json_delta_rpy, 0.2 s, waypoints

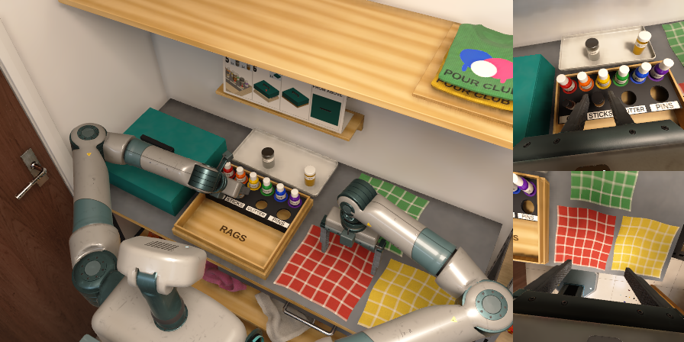R 476 -215 195, 0 0 -100, 0 -100 0, 128. L 611 221 82, 58 0 -82, 0 -100 0, 46. Base. Camera -209 -431 1404, 52 37 -77, 51 -86 -7

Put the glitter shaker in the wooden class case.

{"right": {"position": {"x": 0.0, "y": 0.0, "z": -0.1}}, "left": {"position": {"x": -1.2, "y": 0.5, "z": 5.0}, "rotation": {"roll": -0.1, "pitch": 0.0, "yaw": 0.0}}, "base": {"forward": 0.0, "left": -0.1, "turn_left": 0.0}}
